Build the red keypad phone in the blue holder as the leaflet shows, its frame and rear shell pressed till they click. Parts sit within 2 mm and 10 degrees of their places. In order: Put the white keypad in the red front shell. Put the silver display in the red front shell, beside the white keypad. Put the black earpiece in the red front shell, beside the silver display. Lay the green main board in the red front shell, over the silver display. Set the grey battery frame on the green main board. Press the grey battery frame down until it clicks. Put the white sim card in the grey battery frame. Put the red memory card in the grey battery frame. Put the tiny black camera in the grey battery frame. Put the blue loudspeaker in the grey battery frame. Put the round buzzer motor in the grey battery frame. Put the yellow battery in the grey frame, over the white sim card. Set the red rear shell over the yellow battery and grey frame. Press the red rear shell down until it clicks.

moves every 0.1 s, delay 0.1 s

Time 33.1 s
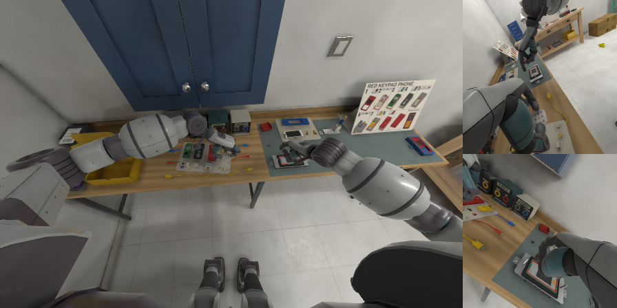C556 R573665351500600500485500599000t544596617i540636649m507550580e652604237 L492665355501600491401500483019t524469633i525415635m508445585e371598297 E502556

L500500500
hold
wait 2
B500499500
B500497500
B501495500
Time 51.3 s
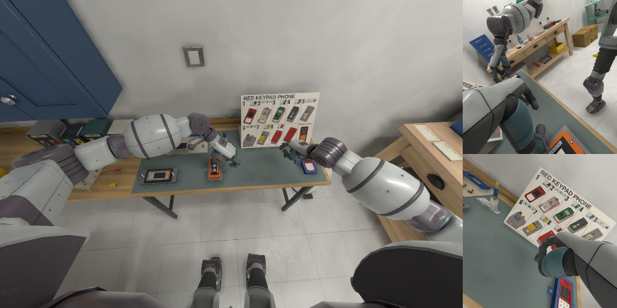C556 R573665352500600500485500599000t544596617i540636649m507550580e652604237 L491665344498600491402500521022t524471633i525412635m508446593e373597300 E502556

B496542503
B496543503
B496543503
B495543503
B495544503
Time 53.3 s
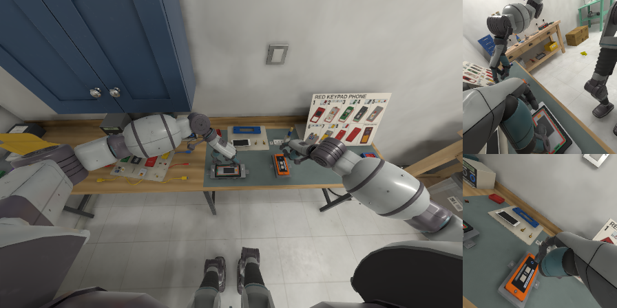C556 R573665351500600500485500599000t544596617i540636649m507550580e652604237 L491665344498600491402500521022t524471633i525412635m508446593e373597300 E502556

B496535502
B497534502
B497533502
B497531502
B497529502
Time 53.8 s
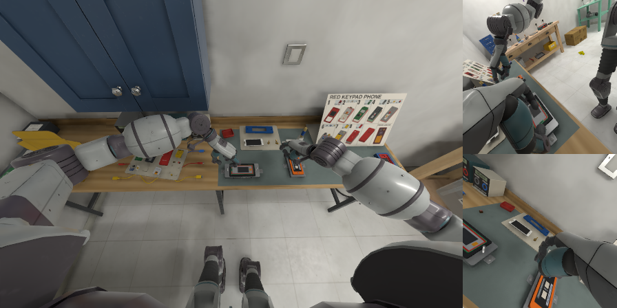C556 R573665352500600500485500599000t544596617i540636649m507550580e652604238 L491665344498600491402500521022t524471633i525412635m508446593e373597300 E502556

B497528502
B497527502
B498525502
B498523501
B498521501
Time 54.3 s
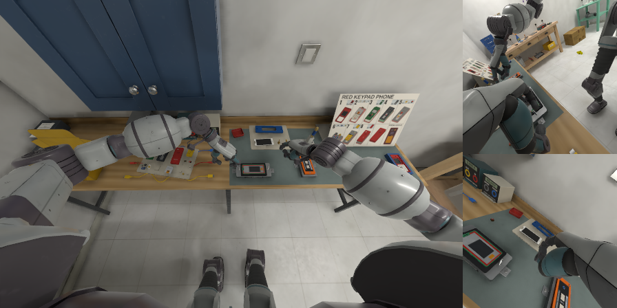C556 R573665352500600500485500599000t544596617i540636649m507550580e652604238 L491665344498600491402500521022t524471633i525412635m508446593e373597300 E502556

B498519501
B498517502
B499516501
B499514501
B499512501
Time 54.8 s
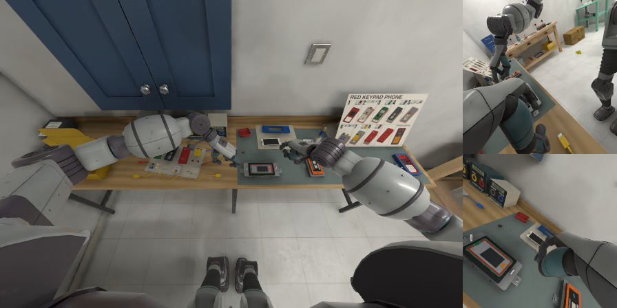C556 R573665352500600500485500599000t544596617i540636649m507550580e652604238 L491665344498600491402500521022t524471633i525412635m508446593e373597300 E502556

B499510501
B499508500
B499506500
hold
B500502500
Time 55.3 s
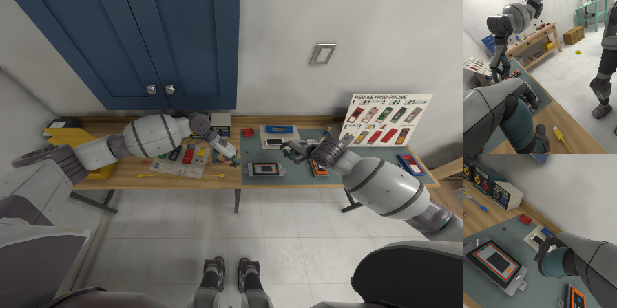C556 R573665352500600500485500599000t544596617i540636649m507550580e652604237 L491665344498600491402500521022t524471633i525412635m508446593e373597300 E502556

hold
hold
hold
hold
L493501500
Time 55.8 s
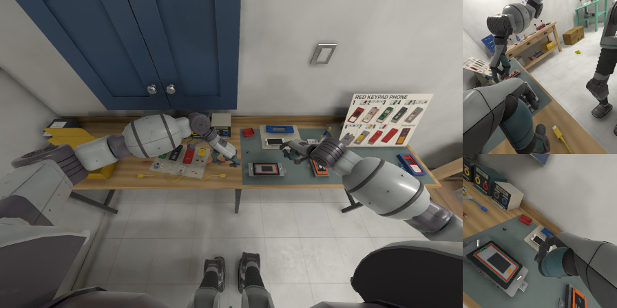C556 R573665351500600500485500599000t544596617i540636649m507550580e652604237 L491665344498600491402500521022t524471633i525412635m508446593e373597300 E502556

L484503501
L471505502
L462506503
L452508504
R501500500 L447510504500499500500
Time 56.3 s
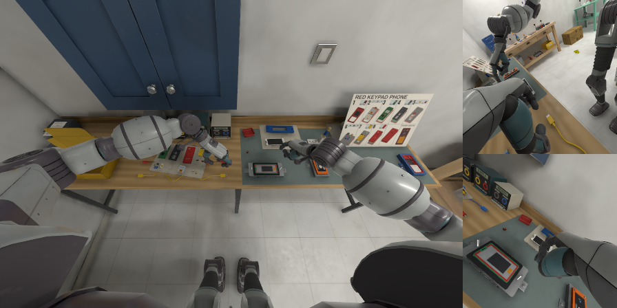C556 R573665351500600500485500599000t544596617i540636649m507550580e652604237 L479667345498600491402500521022t524471633i525412635m508446593e367595295 E502556

R506500502 L444510505e473486477
R512500503 L444510505e475485479
R521500506 L444509505e478486479
R529501508 L445510504e480488479
R534500510 L448508505500499501500
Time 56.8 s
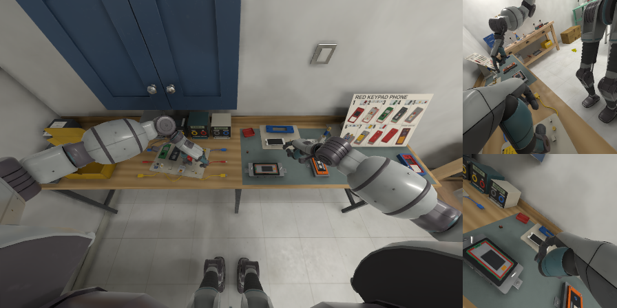C556 R579665353500600500485500599000t544596617i540636649m507550580e654602237 L451672347499600491402501520022t524471633i525412635m508446593e355589283 E502556

R535501509 L453510504
R530500508 L463511503
R525499507 L472513502
R518500505 L485513501
R512500504 L494512500
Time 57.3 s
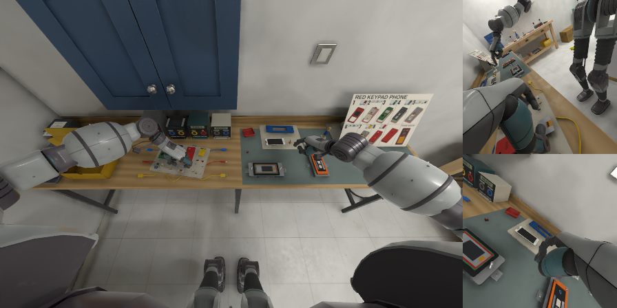C556 R594665358500600500485500599000t544596617i540636649m507550580e658593235 L431678348498600491402500519022t524471633i525412635m508446593e349586276 E502556

R505501502 L500507501
hold
R500500500
hold
hold
hold
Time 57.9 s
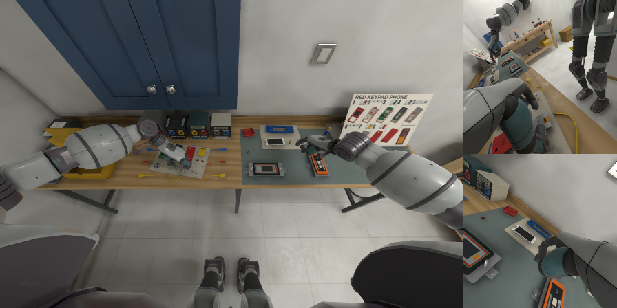C556 R596665358500600500485500599000t544596617i540636649m507550580e659592235 L430680348498600491402500519022t524471633i525412635m508446593e349587276 E502556

L500500500
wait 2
L500507499
L500514499
L500517498
R500500500 L500513499
L500507500
hold
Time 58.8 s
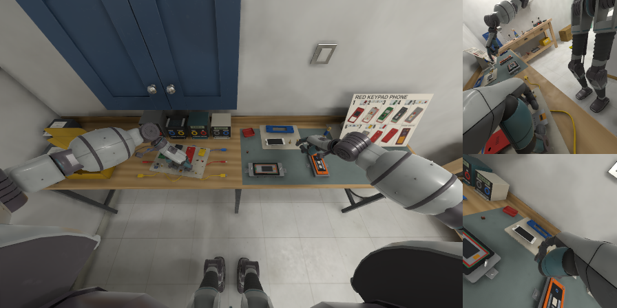C556 R596665358500600500485500599000t544596617i540636649m507550580e659592235 L430686348498600491402500519022t524471633i525412635m508446593e350590275 E502556

hold
Lt500499500i500502500
Lt500496500i501505500
hold
Lt500496500i501505500
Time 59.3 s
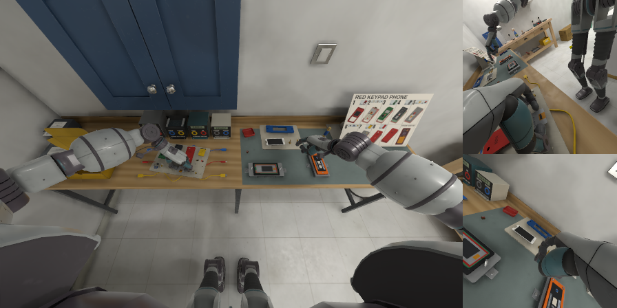C556 R596665358500600500485500599000t544596617i540636649m507550580e659592235 L430686348498600491402500519018t524469633i526415635m508446593e351590276 E502556

Lt500502500i500501500
Lt500500499i500502499m500500498
Lm500500496
Lt500498499i500502499
Lm500500496
Li500503499m500500497
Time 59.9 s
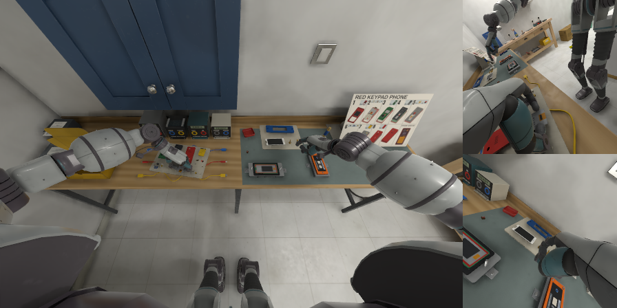C556 R596665358500600500485500599000t544596617i540636649m507550580e659592235 L430686348498600491402500519018t524469633i526417635m508446589e351590276 E502556

Lm500500497
hold
hold
L500493500e497494500
L501485500e495490500
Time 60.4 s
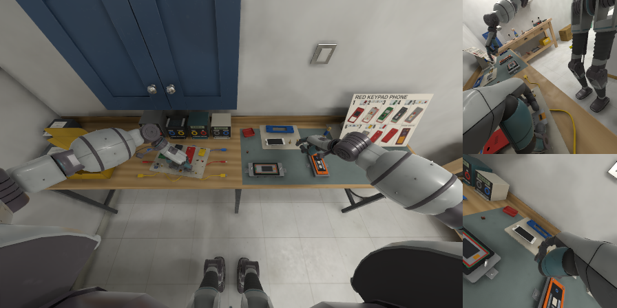C556 R596665358500600500485500599000t544596617i540636649m507550580e659592235 L430686348498600491402500519018t524469633i525416635m508446586e351590276 E502556

L508476500e495489501
L517473498500499499500e497492502
L533476498500496499500e502497506
L546483498500492500500
L554489497499488500500
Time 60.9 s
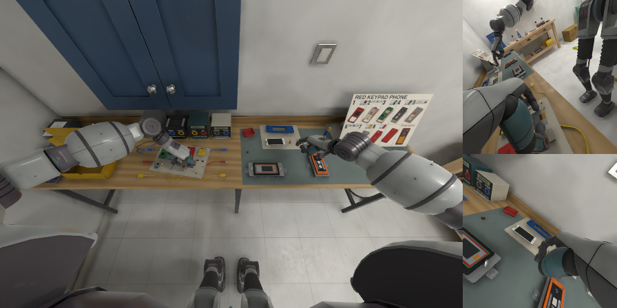C556 R597665358500600500485500599000t544596617i540636649m507550580e659592235 L440675348499600492401500515018t524469633i525416635m508446586e349586277 E502556

L554490498500484500500
L554490498500481500500
L554490497500480499500
L555491497500480499500e513509512
L554491497501481499500
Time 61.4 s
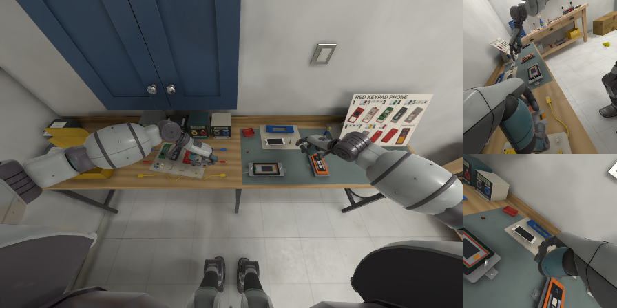C556 R596665358500600500485500599000t544596617i540636649m507550580e659592235 L467670347501600490401500485018t524469633i525416635m508446586e355591282 E502556

L551491498501485500500
L545493497501488500500
L537494498501492499500
L529495498501495499500
L521496499
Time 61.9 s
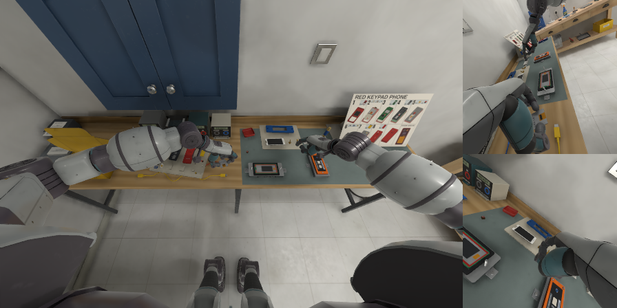C556 R596665358500600500485500599000t544596617i540636649m507550580e659592235 L490666346503600492407500464018t524469633i525416635m508446586e364597289 E502556

L514497499
L507498500
hold
hold
hold
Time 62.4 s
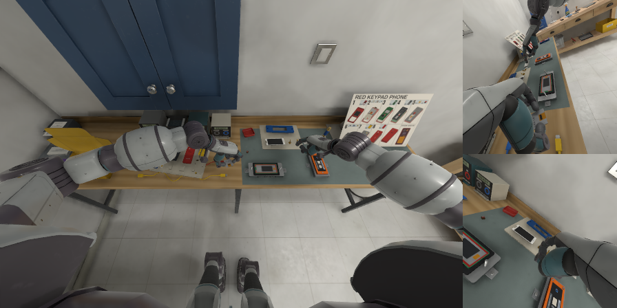C556 R596665358500600500485500599000t544596617i540636649m507550580e659592235 L495665346503600492407500463018t524469633i525416635m508446586e368600291 E502556

hold
B501498499
B502495499
B502492498
B503490497
B504488496
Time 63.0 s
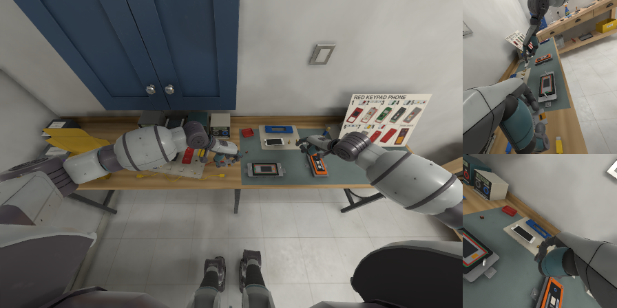C556 R597665358500600500485500599000t544596617i540636649m507550580e660592235 L495665346504600492407501463018t524469633i525416635m508446586e368600291 E502556

L501500500 B505485496
B505482495
B506480494
B507478494
B507476493
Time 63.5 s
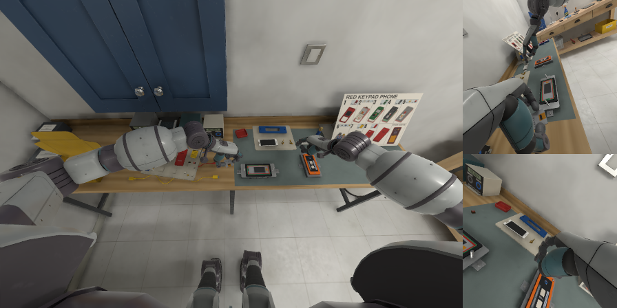C556 R597665358500600500485500599000t544596617i540636649m507550580e659592235 L496665346504600492407500463018t524469633i525416635m508446586e368600291 E502556

B508474493
B508472492
B509470492
B510467491
B511466490
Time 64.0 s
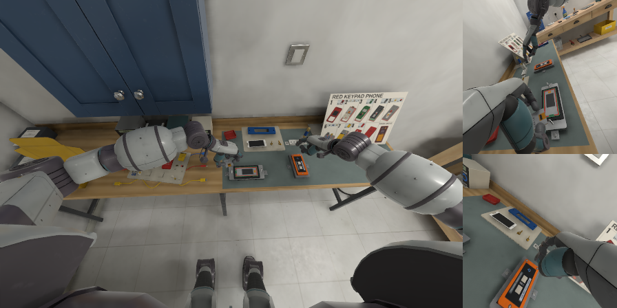C556 R597665358500600500485500599000t544596617i540636649m507550580e659592235 L496665346504600492407500463018t524469633i525416635m508446586e368600291 E502556

B511464489
B511463489
B511462489
B512461489
B512460489
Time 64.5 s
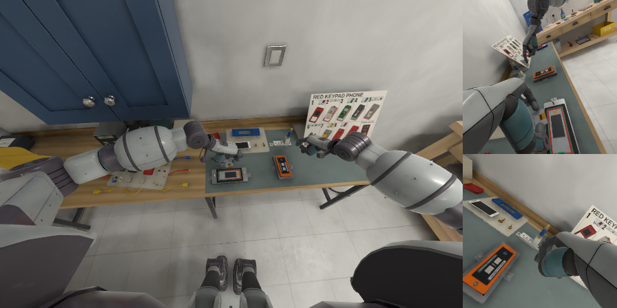C556 R596665358500600500485500599000t544596617i540636649m507550580e659592235 L495665346504600492407500463018t524469633i525416635m508446586e368600291 E502556

B512458489
B512458488
B513457487
B513457487
B513457488
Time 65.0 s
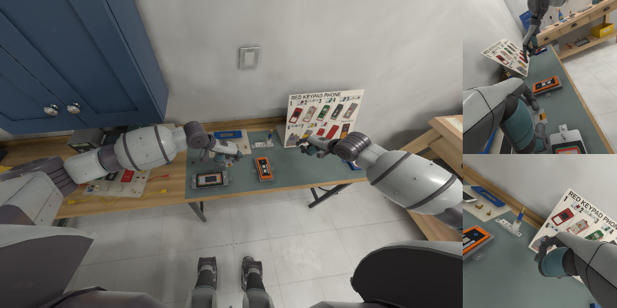C556 R596665358500600500485500599000t544596617i540636649m507550580e659592235 L495665346503600492407500463018t524469633i525416635m508446586e368600291 E502556

B513457488
B513456488
B513456488
B513457488
B513458488
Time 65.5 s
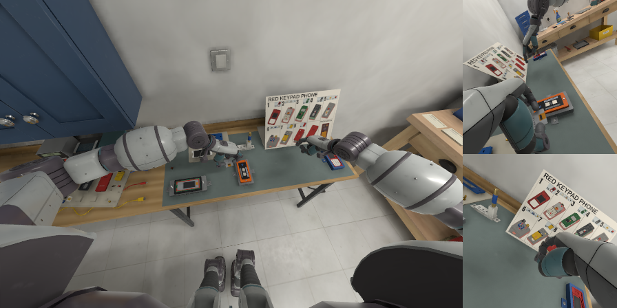C556 R597665358500600500485500599000t544596617i540636649m507550580e659592235 L495665346504600492407500463018t524469633i525416635m508446586e368600291 E502556

B513459488
B512459488
B512460488
B512461489
B511462490
